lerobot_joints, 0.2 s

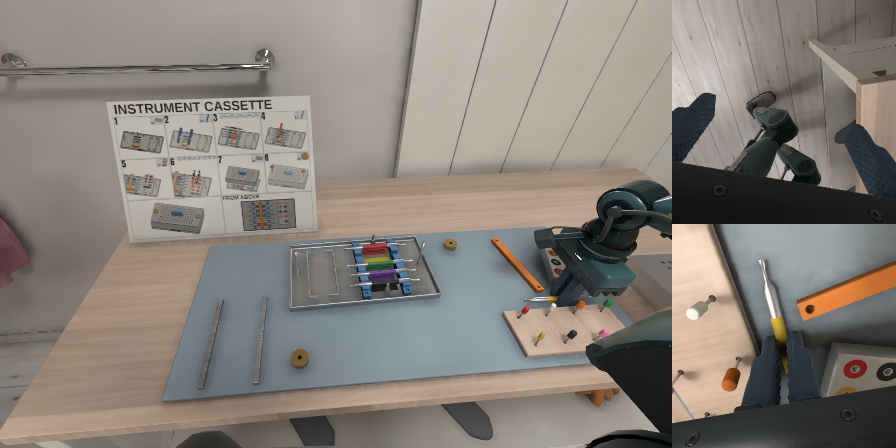R joints 62 102 -86 105 -91 66 -69, 290 -538 841, 1 0 -100, 96 -29 1, 8. L joints 114 101 -102 127 -87 102 -101, 287 423 982, 1 1 -100, 79 -62 0, 110. Torso joints 373. Base. Camera 108 -29 1310, 71 -27 -65, -35 -94 0
{"right_j1.pos": 62.4, "right_j2.pos": 101.6, "right_j3.pos": -85.9, "right_j4.pos": 105.0, "right_j5.pos": -90.8, "right_j6.pos": 65.9, "right_j7.pos": -69.2, "right_grip.pos": 7, "left_j1.pos": 114.1, "left_j2.pos": 100.9, "left_j3.pos": -102.4, "left_j4.pos": 127.2, "left_j5.pos": -87.3, "left_j6.pos": 101.7, "left_j7.pos": -101.2, "left_grip.pos": 100, "t1.pos": 372.8, "forward.pos": 0.0, "left.pos": 0.0, "turn_left.pos": 0.0}

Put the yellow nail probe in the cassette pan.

{"right_j1.pos": 62.7, "right_j2.pos": 102.1, "right_j3.pos": -84.9, "right_j4.pos": 105.8, "right_j5.pos": -90.6, "right_j6.pos": 67.3, "right_j7.pos": -69.0, "right_grip.pos": 0, "left_j1.pos": 114.2, "left_j2.pos": 100.9, "left_j3.pos": -102.3, "left_j4.pos": 127.2, "left_j5.pos": -87.2, "left_j6.pos": 101.8, "left_j7.pos": -101.3, "left_grip.pos": 100, "t1.pos": 372.5, "forward.pos": -0.1, "left.pos": -0.1, "turn_left.pos": 0.0}
